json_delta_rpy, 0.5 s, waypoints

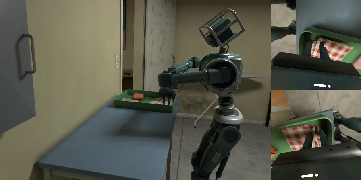R 362 -264 43, 0 1 -100, -100 1 0, 24. L 370 -10 44, 1 0 -100, 100 -2 1, 24. Base. Camera 222 1588 561, 22 -94 -25, -97 -24 2

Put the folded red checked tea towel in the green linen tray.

{"right": {"position": {"x": 37.4, "y": -27.0, "z": 55.0}, "rotation": {"roll": 12.5, "pitch": -0.2, "yaw": 0.0}, "grip": 0.25}, "left": {"position": {"x": 40.2, "y": 25.2, "z": 55.0}, "rotation": {"roll": -12.4, "pitch": 0.2, "yaw": 0.0}, "grip": 0.27}}
